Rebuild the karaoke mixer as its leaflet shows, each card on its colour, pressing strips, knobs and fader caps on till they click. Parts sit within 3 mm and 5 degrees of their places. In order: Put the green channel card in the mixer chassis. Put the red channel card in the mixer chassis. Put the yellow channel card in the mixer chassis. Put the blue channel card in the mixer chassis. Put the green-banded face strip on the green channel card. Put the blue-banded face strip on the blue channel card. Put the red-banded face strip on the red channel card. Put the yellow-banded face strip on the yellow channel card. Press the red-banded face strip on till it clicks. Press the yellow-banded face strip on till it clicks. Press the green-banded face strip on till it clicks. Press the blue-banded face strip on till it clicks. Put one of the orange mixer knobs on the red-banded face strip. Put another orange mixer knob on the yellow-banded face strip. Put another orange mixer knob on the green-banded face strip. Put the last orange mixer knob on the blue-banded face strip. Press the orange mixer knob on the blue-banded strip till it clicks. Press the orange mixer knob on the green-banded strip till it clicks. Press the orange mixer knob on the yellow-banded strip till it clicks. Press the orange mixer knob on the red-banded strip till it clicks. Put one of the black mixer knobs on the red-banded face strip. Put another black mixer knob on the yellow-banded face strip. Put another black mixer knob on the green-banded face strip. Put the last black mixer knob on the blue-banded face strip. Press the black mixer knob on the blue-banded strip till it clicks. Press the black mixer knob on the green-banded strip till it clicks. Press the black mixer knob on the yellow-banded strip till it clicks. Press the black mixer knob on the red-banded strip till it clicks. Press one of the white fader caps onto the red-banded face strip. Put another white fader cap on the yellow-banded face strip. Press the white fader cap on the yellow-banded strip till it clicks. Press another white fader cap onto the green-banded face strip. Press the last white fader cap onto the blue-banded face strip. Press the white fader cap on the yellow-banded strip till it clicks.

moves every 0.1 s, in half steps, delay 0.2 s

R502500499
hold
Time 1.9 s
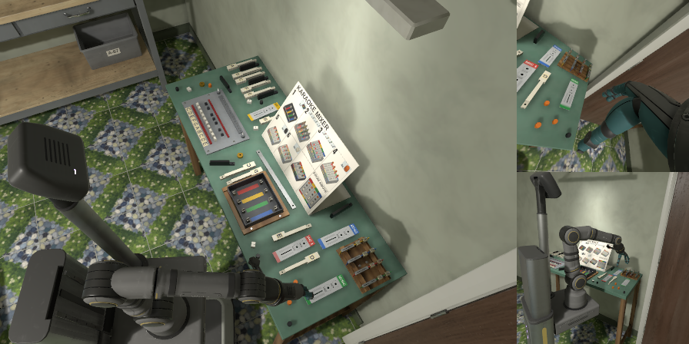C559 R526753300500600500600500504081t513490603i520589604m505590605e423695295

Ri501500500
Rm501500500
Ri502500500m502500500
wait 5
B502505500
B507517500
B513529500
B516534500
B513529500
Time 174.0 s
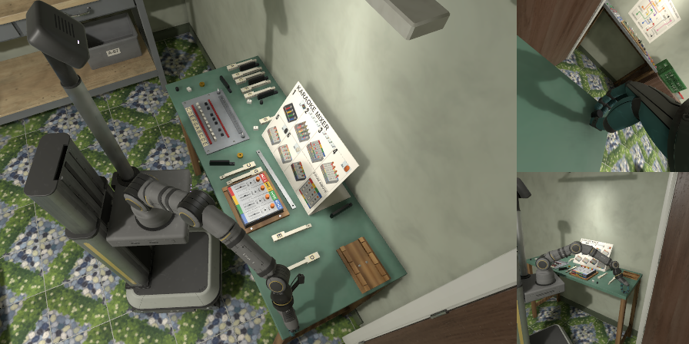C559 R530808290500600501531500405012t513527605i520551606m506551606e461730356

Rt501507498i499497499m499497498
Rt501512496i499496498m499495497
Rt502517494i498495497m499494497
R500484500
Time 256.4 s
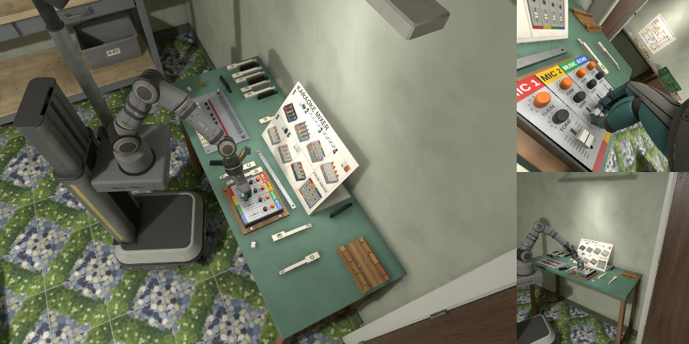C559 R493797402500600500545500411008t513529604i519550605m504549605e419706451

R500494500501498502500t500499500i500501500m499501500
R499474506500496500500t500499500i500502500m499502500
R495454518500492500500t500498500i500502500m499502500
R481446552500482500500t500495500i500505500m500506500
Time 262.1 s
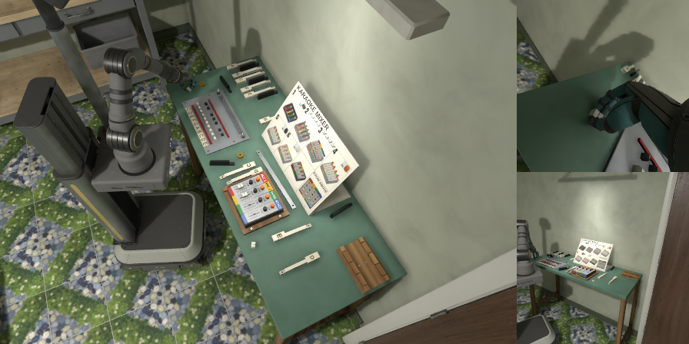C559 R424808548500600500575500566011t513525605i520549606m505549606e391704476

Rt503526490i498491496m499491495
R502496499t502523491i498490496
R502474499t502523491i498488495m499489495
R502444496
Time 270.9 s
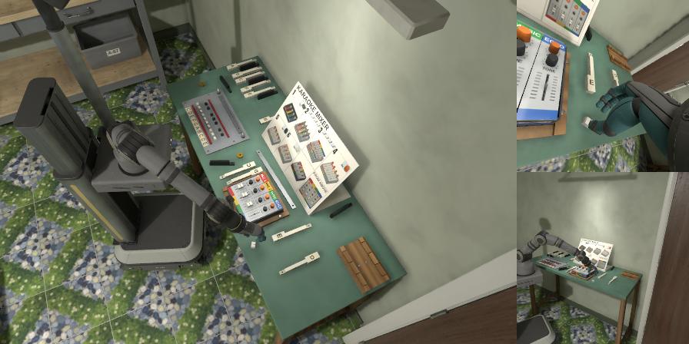C559 R501799358499600500598501482025t513520604i519558605m505558605e413722398

R501508497
hold
hold
hold
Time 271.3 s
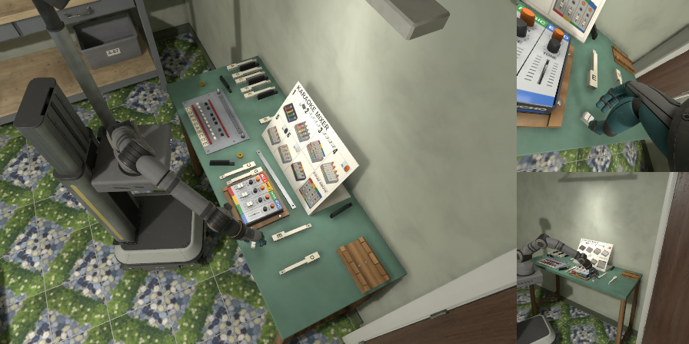C559 R501801357500600500599500485025t513520604i519558605m505558605e413724397

R501514502
R501528502502498499500
R501538502
R500538500
R500528500
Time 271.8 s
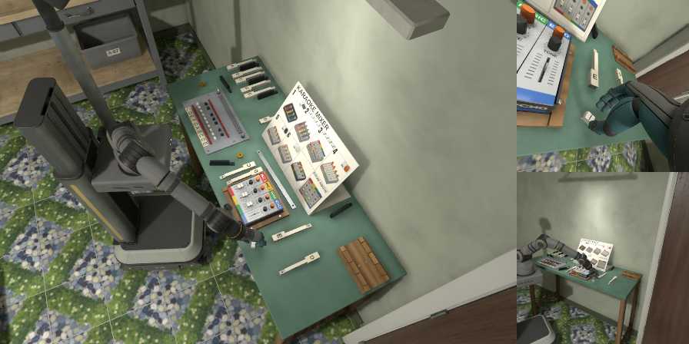C559 R501803357500600500599500485025t513520604i519558605m505558605e414725395

hold
hold
hold
hold
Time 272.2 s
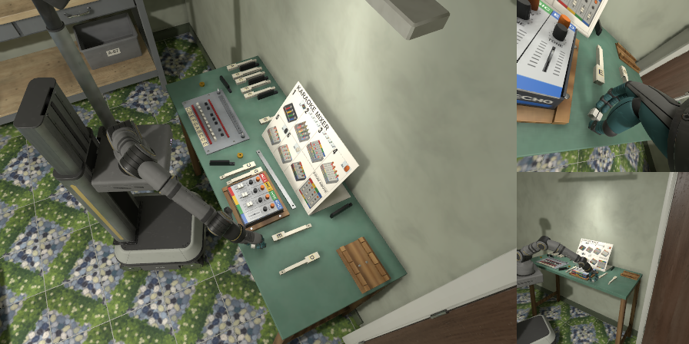C559 R501807357500600500599500486025t513520604i519558605m505558605e414727394

Rt500503500i501498500m501498500
Rt500505500i501496500m501496500
Rt500505500m500496500
Rt500504500i500496500m500495500
Rt500504500i500496500m500495500
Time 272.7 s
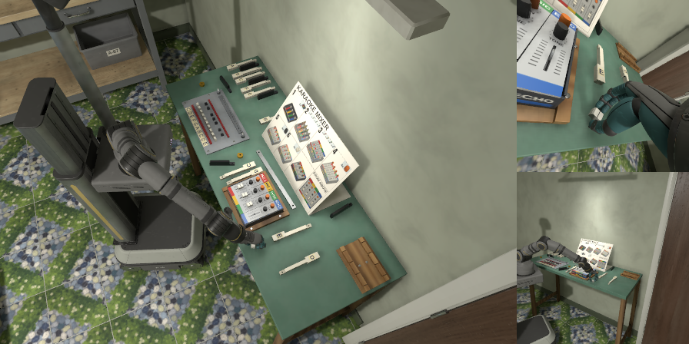C559 R501808357500600500599500486019t513524604i520555605m506555605e414727394

Rt500504500i500496500m500495500
Rt500504500i500496500m500495500
Rt500499500i500495500m499500500
Rt500505498i499498499m500498498
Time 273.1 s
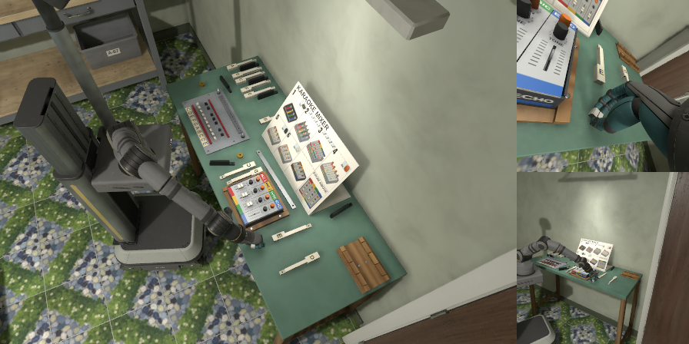C559 R501808357500600500599500486012t513527605i521551605m506551606e414727394

Rt501515495i498495498m500494497
Rt503524490i498492496m500490495
Rt503524490i498490496m499489495
R501496502i498489496
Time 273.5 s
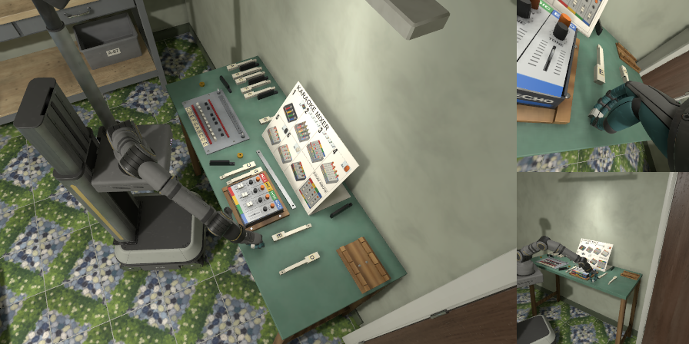C559 R501808357500600500599500486009t513529604i520550605m506550605e414727394

R501470502t502521491
R499442503500502500500
R499416510500510500500
R501408521500522500500
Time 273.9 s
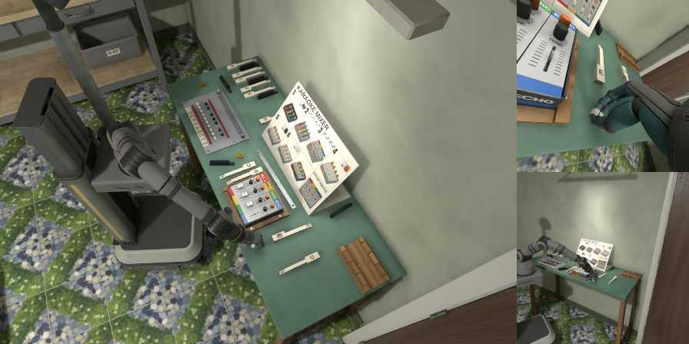C559 R501804357500600501599500485009t513529604i519551605m505550605e414725395

R503424534500534500500
R502446541500544500500
R500468545500550500500
R501480547500552500500
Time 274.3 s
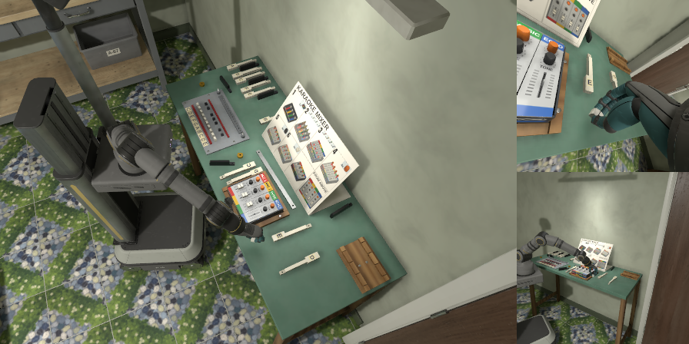C559 R501792361500600500596500471009t513529604i519551605m505550605e413716404

R501488547500552500500
R501492547500552500500
R501494547500552500500
R501496547500554500500
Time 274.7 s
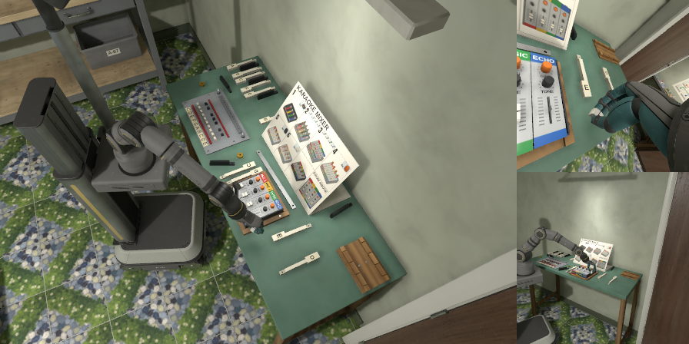C559 R501790369500600501584500445009t513529604i519551605m505550605e418710418

R501498547500554500500
R501498547499554498500
R503500546497552499500
R502504544498548501500
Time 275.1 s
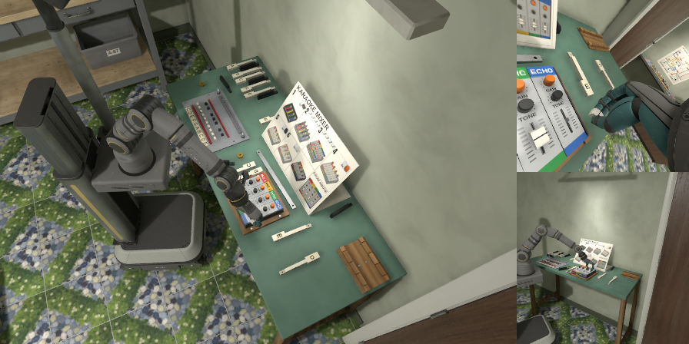C559 R501790375500600501567501426009t513529604i519551605m505550605e422708431

R503510534498540501500
R502514525498528501500
R501512513499518498500
R500508507500508500500t501521492
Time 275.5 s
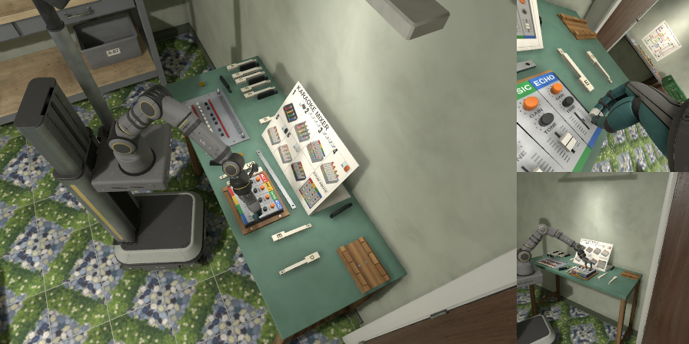C559 R501791382500600500545500411009t513529604i519551605m505550605e426710440

hold
hold
hold
R503506501500496500500
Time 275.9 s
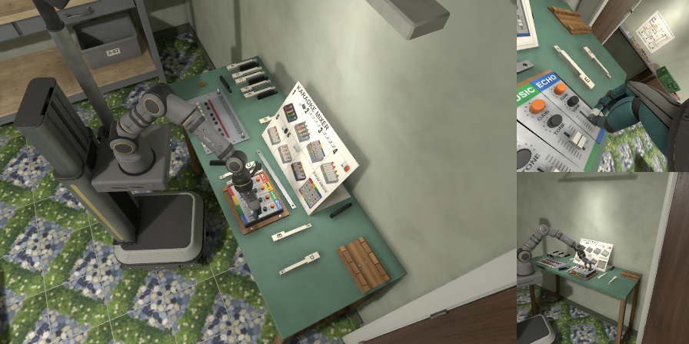C559 R501792383500600500542500409009t512529604i519550605m505550605e427711441

R503514501499492498500
R503520501
R502520499
R502516499
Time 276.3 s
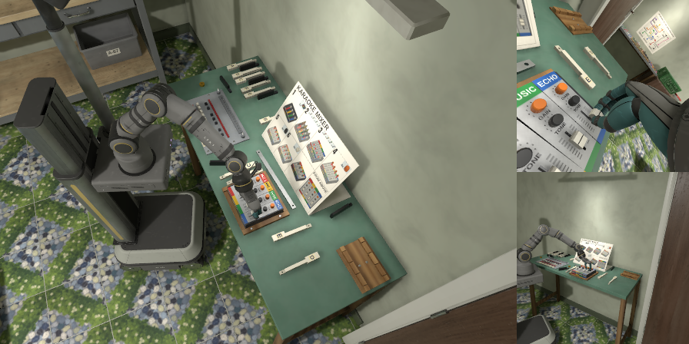C559 R502793383501600500544500410009t512529604i519550605m505550605e427711441

hold
hold
hold
hold
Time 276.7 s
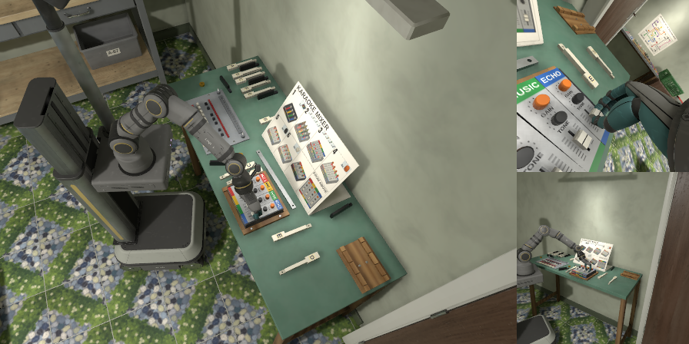C559 R502796383501600500545499411009t512529604i519550605m505550605e428712441

hold
R500504500
R500510500
R500514500
R500514500
